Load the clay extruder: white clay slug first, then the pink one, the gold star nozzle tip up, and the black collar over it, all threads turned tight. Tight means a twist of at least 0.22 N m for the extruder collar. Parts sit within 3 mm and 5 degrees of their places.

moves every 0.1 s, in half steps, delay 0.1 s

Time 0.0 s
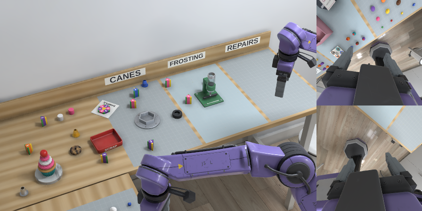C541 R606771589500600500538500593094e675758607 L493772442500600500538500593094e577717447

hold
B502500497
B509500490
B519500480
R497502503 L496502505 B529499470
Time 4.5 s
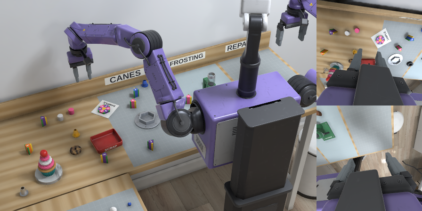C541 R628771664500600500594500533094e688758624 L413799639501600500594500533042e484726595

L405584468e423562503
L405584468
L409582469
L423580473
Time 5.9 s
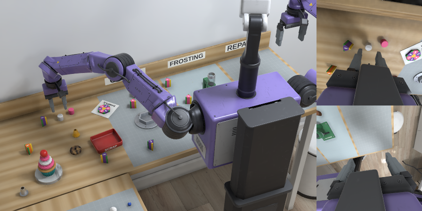C541 R628771664500600500594500533094e688759624 L386830630500600500594500533042e459750596

L498534499
L496550500
L496556500
L496550500
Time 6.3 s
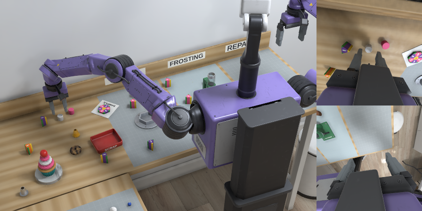C541 R628771664500600500594500533094e688759624 L386834630500600500594500533042e458753596

L498536499
L500520500
hold
hold
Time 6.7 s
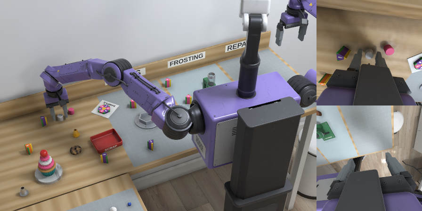C541 R628771664500600500594500533094e688759624 L385842630500600500594500534042e456757597

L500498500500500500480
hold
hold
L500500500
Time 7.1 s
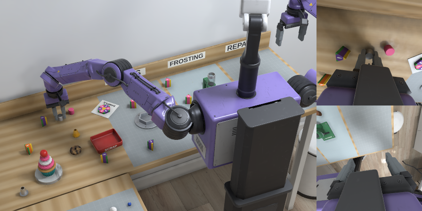C541 R628771664500600500594500533094e688759624 L385842630500600500594500534024e456757597

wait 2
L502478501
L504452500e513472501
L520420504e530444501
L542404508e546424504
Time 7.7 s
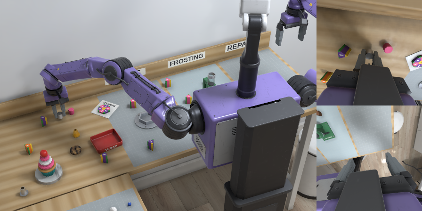C541 R627771664500600500594500533094e688758624 L385837630500600500594500534024e457755596

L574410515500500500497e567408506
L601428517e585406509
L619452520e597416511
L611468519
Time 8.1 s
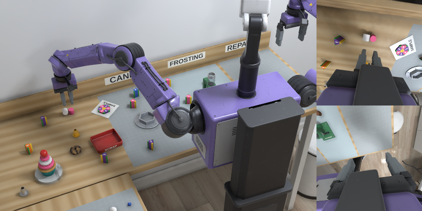C541 R628771664500600500594500533094e688758624 L399823633499600501594500534021e467741598

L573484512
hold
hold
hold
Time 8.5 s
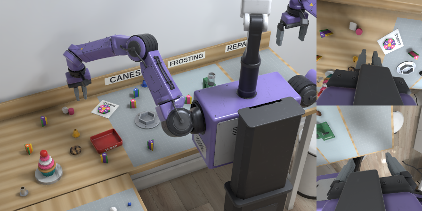C541 R628771664500600500594500533094e688758624 L410819635499600500594501534021e479732599

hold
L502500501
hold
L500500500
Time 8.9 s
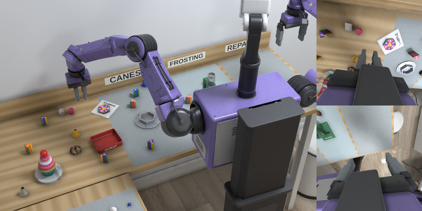C541 R628771664500600500594500533094e688758624 L410820635500600500594500534021e479732599

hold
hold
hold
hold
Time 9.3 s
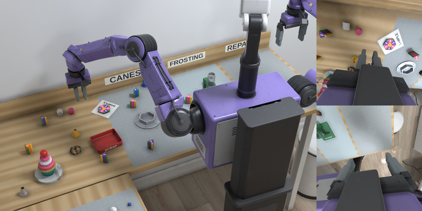C541 R628771664500600500594500533094e688759624 L410820635500600500594500534021e479732599

hold
hold
L480502501509502504516
L458506502519502508500
L434512503529504509500
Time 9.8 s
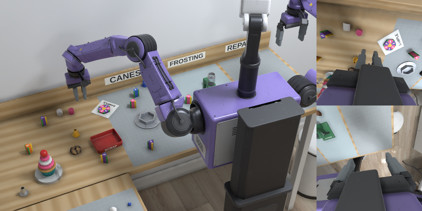C541 R628771664500600500594500533094e688759624 L409820635499600503594500533036e479732598

L420514506534504512500
L413514508538504513500
L413514508540504514500
L419518508540504514500
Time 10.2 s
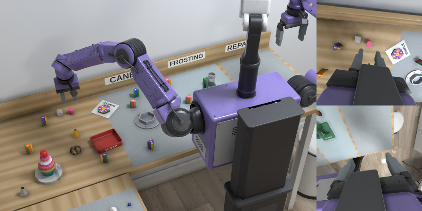C541 R628771664500600500594500533094e688759624 L395822636493597523595500531037e470733592

L429524505536506512500
L450530506530504510500e451524461
L474530505523502507500
L492520503
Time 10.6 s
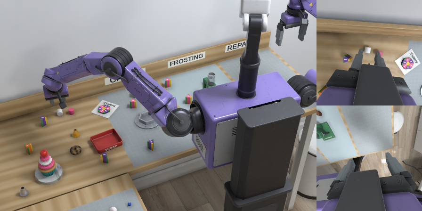C541 R628771664500600500594500533094e688759624 L384827637488590542596500528037e459737583

L499508502
hold
hold
hold
L500520500500502500500
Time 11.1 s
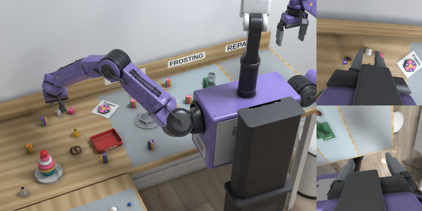C541 R628771664500600500594500533094e688759624 L383828637486588546596500528037e457738581

L501540503
L501560503
L499564502
L500556500
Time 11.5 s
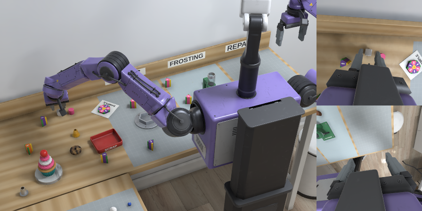C541 R628771664500600500594500533094e688758624 L383834638487588546596500527037e455741582

L500542500
L500522500
hold
hold
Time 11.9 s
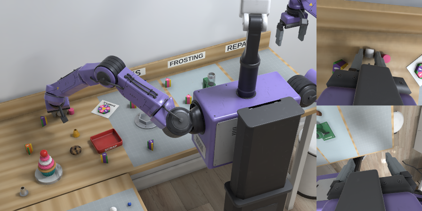C541 R628771664500600500594500533094e688759624 L383843638487588546596500527037e452746582

L501500498501500498483
hold
hold
hold
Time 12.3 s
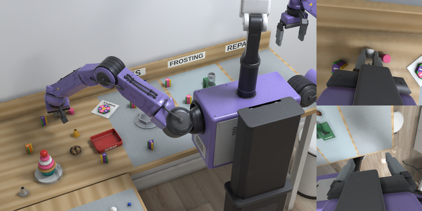C541 R628771664500600500594500533094e688758624 L383843638487588546596500527023e452746582

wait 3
Le490500477
Le480502459
Le476504447
Le477508450
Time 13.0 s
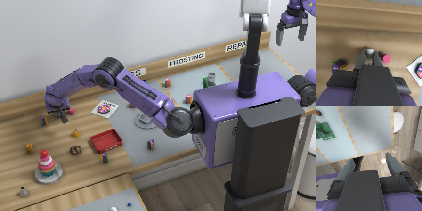C541 R628771664500600500594500533094e688759624 L383843638487588546596500527023e450746579

Le478512452
Le478514452
Le479516455
L500496500e481516456
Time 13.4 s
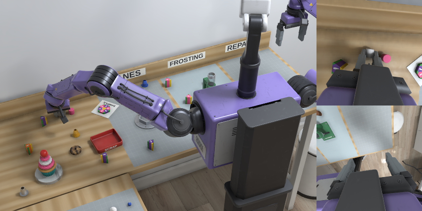C541 R628771664500600500594500533094e688759624 L383843638487588546596500527023e446748570

L500480500e492502467
L502460501
L510450497496504500500
L516452493490510498500
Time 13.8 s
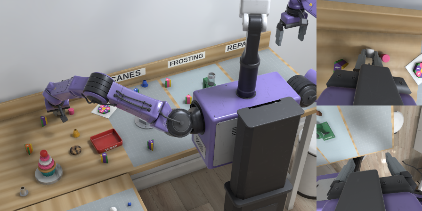C541 R627771664500600500594500533094e688758624 L383840638487588546596499527023e444749564

L523462490482518497500
L529472488474524494500
L532480485470530494500
L533484483467532495500
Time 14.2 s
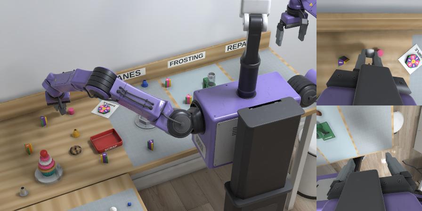C541 R628771664500600500594500533094e688758624 L387833636492592539598500519023e447744565

L533486483468532498500
L533484483468532500500
L534484481468530500500
L533482483467530502500
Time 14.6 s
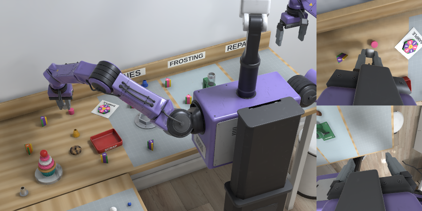C541 R628771664500600500594500533094e688758624 L393830633500598521600500499023e450742570

L533482483468530504500
L531482482468532504500
L532484481469532507500
L529486482469532507500
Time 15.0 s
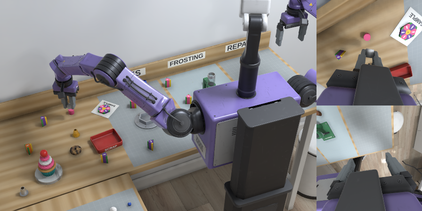C541 R628771664500600500594500533094e688758624 L398827630500600502598500481023e454738576

L531488482470530509500
L531490482469530511500
L531492482471530514500
L530494484471532514500
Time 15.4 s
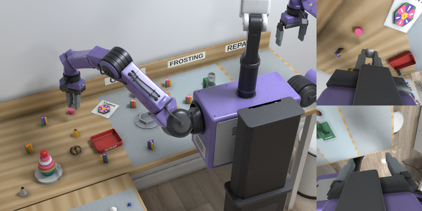C541 R628771664500600500594500533094e688758624 L404825627493598484593500462023e459734581

L528498483472532515500
L528502483472530515500
L526506485474530517500
L528508485473530519500
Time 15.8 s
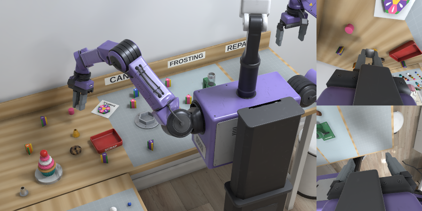C541 R628771664500600500594500533094e688758624 L409824624480593470584500445023e467730585

L525512486475532520500
L524512488476530521500
L523512490478530521500
L523512490479530524500
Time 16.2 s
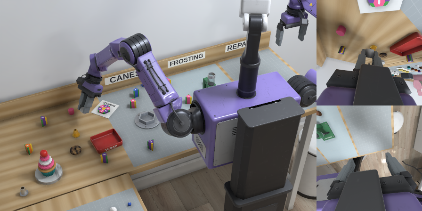C541 R628771664500600500594500533094e688758624 L413826622463584461572499430023e475728592

L523512490481532525500
L523512490481532525500
L525512491483532526500e568508539
L525512493482530527500e567512536
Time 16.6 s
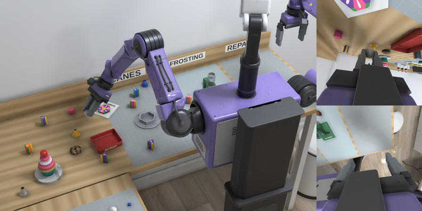C541 R628771664500600500594500533094e688758624 L417828620443572460557500418023e487727598

L524512495484530528500e571518538
L521514496487530527500e574526541
L519524495490526524500e558530539
L517532496492518519500e530532532
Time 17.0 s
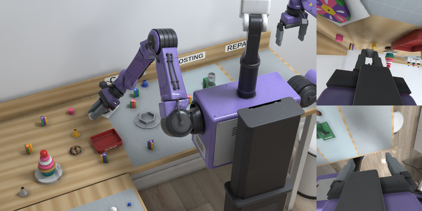C541 R628771664500600500594500533094e688758624 L421830619425558466541500409023e499730605

L512544496496510509500e495532524
L505548498498504504500e475530518
L501544498e472524515
L500532500500500500525e482520512
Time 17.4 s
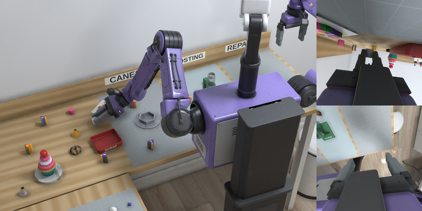C541 R628771664500600500594500533094e688759624 L424837618418550471533499406023e501736610

L500516500
hold
hold
L500496500
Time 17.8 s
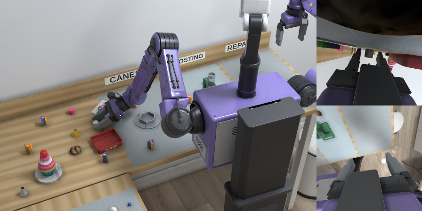C541 R628771664500600500594500533094e688759624 L424841618418550471533499406048e499739612

L500482500
L500464500
L498452499
L496454498502500496500
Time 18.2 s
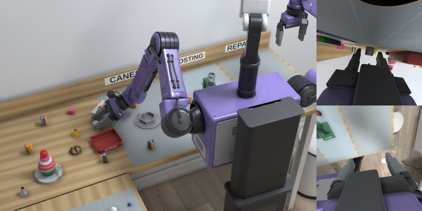C541 R628771664500600500594500533094e688759624 L424839618418550471533499406048e500736610

L498466499506500485500
L500480500509500471500
L502488501513500462500
L502492501514500460500
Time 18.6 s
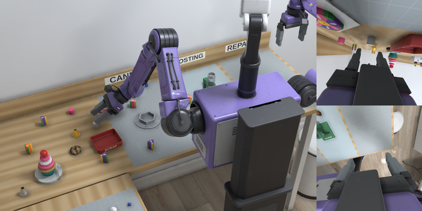C541 R628771664500600500594500533094e688759624 L424832618422557473533500406048e497728603

L504492502514500460500e420460409
L504492502514500460500
L504490502514500460500
L504490500514500460500
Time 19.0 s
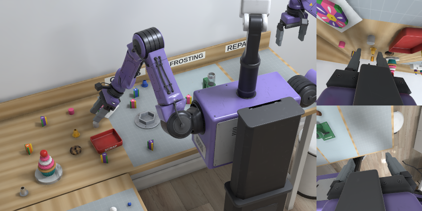C541 R628771664500600500594500533094e688759624 L424830618439576479533500405048e484721588

L504490502514500460500
L504490502515500458494
L500492500515500458500
L498494499514500460500
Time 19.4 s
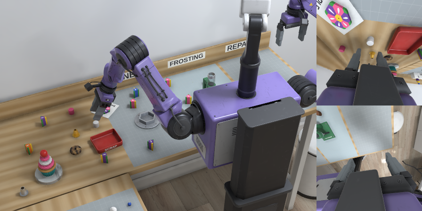C541 R628771664500600500594500533094e688759624 L425829619459590486533500405042e471720572

L498500499514500460500
L498506499514500460500
L498510499514500460500
L498512499513500462500
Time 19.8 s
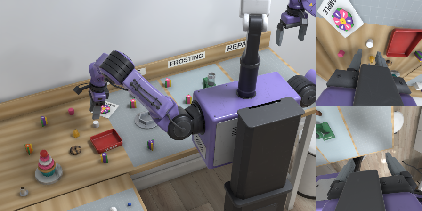C541 R628771664500600500594500533094e688759624 L425828619483598494532500405042e460726558

L500510500509500473500
hold
hold
hold
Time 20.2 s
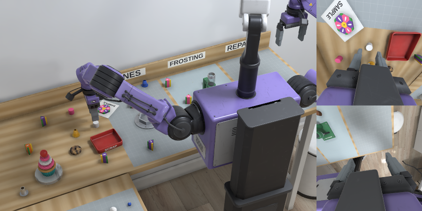C541 R627771664500600500594500533094e688759624 L425830618501600500532500405042e453733552

hold
L498516499
L500534500
L502550501e484520513
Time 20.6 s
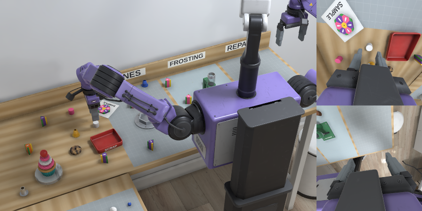C541 R628771664500600500594500533094e688759624 L425830619501600500532500405042e453733552

L504552502e483522515
L502546501499500502500e486520514
L501536498
L500520500
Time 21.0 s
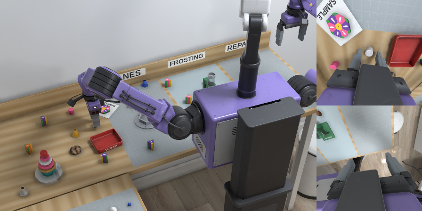C541 R628771664500600500594500533094e688758624 L425839619500600500532500405042e450736555

hold
hold
L500500500500500500479
hold
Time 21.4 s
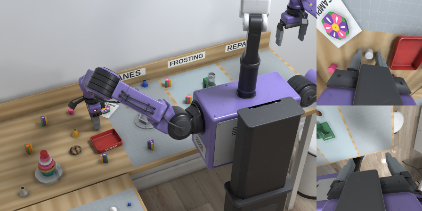C541 R628771664500600500594500533094e688759624 L425842619500600500532500405042e450737555

hold
hold
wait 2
L502478501
L506452502
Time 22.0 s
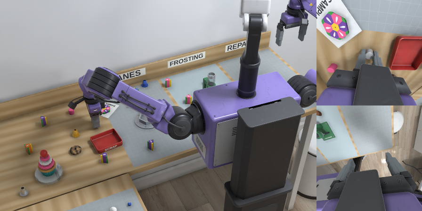C541 R628771664500600500594500533094e688759624 L425842619500600500532500405023e450737556

L519420506
L540404512
L569408522
L595424532
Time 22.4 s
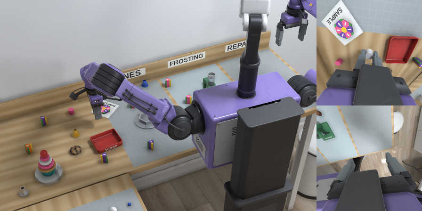C541 R628771664500600500594500533094e688758624 L429828620500600500532500405023e454732553

L614446538e545458512
L622460541
L625468542
L625470542
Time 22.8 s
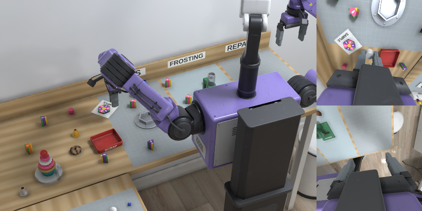C541 R628771664500600500594500533094e688759624 L449818627499600500532500405023e462723554

L627470543
L627470543
L627472543
L628472541
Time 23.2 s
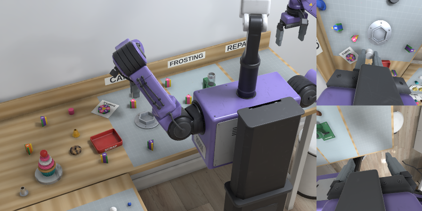C541 R628771664500600500594500533094e688758624 L471813634499600499532500405023e472717561

L627472543
L627470543
L627470543
L627470543
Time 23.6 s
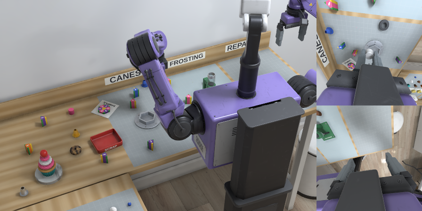C541 R628771664500600500594500533094e688758624 L493808641499600499533500405023e482713568

L627470543
L627470543
L627470543
L627470543
